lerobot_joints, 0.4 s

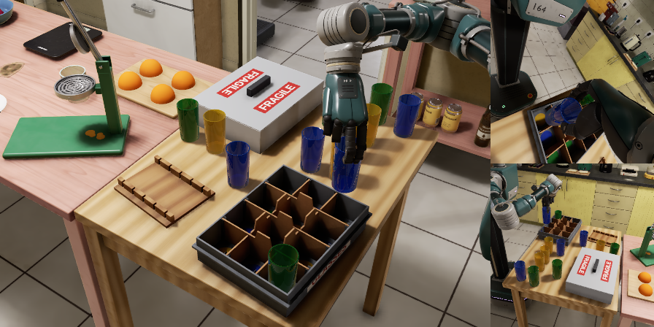R joints 82 51 -71 118 122 -82 -53, 364 -62 217, 0 0 -100, -52 86 0, 45, tips 15 16 124, 24 77 125, 6 76 125, -10 43 56, -22 42 51. Torso joints 638. Camera 130 726 832, 39 -67 -63, -87 -50 0
{"j1.pos": 82.3, "j2.pos": 51.0, "j3.pos": -70.6, "j4.pos": 118.3, "j5.pos": 121.5, "j6.pos": -81.8, "j7.pos": -52.9, "grip.pos": 47, "thumb_x.pos": 15.0, "thumb_y.pos": 16.3, "thumb_z.pos": 124.3, "index_x.pos": 24.2, "index_y.pos": 76.6, "index_z.pos": 125.4, "middle_x.pos": 6.2, "middle_y.pos": 76.1, "middle_z.pos": 125.2, "ring_x.pos": -10.4, "ring_y.pos": 42.9, "ring_z.pos": 55.6, "little_x.pos": -21.9, "little_y.pos": 41.7, "little_z.pos": 50.9, "t1.pos": 638.1}

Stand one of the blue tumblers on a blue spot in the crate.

{"j1.pos": 82.6, "j2.pos": 40.9, "j3.pos": -72.6, "j4.pos": 117.0, "j5.pos": 115.6, "j6.pos": -76.3, "j7.pos": -43.3, "grip.pos": 32, "thumb_x.pos": 16.0, "thumb_y.pos": 29.9, "thumb_z.pos": 122.3, "index_x.pos": 23.5, "index_y.pos": 69.0, "index_z.pos": 124.4, "middle_x.pos": 6.0, "middle_y.pos": 69.6, "middle_z.pos": 123.2, "ring_x.pos": -10.1, "ring_y.pos": 42.4, "ring_z.pos": 55.7, "little_x.pos": -21.4, "little_y.pos": 41.6, "little_z.pos": 50.9, "t1.pos": 638.3}
